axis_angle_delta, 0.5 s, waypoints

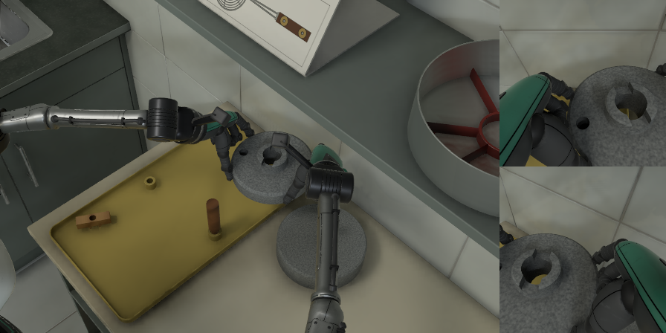R 668 -174 146, -2 48 -87, 100 5 0, 64, tips 4 -4 124, 10 106 123, 7 45 63, -10 43 56, -22 42 51. L 654 -59 142, 12 -47 -88, -96 -27 1, 60, tips 1 2 123, 10 -102 124, 7 -45 63, -10 -43 56, -22 -42 51. Base. Camera 5 -545 1100, 51 37 -77, 58 -81 -1

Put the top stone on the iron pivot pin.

right position: -3.3 -7.1 3.1; rotation: 0.16 -0.06 -0.98 4.8; gripper: 4.9; thumb: 1.1 1.8 0.3; index: 0.5 -2.6 0.5; middle: 0.0 0.0 0.0; ring: 0.0 0.0 0.0; little: 0.1 -0.1 0.0
left position: -2.1 -10.2 3.5; rotation: -0.12 -0.08 -0.99 10.0; gripper: 4.5; thumb: 1.4 -1.6 0.4; index: 0.5 2.2 0.4; middle: 0.0 0.0 0.0; ring: 0.0 0.0 0.0; little: 0.0 0.0 0.0
base: 0.0 0.0 0.0
